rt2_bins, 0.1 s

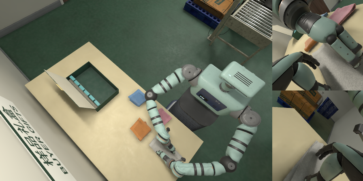R 475 23 40, -1 0 -100, 1 100 0, 56, tips 12 5 104, 18 73 105, 3 73 105. L 556 26 38, -1 -1 -100, 0 100 -1, 55, tips 12 -5 105, 18 -73 106, 3 -74 105. Base. Camera 766 -162 1257, -34 -23 -91, -69 72 7

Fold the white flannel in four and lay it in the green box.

0 128 129 125 128 128 128 78 128 128 128 128 128 128 128 128 128 128 128 125 128 128 128 79 128 128 128 128 128 128 128 128 128 128 128 128
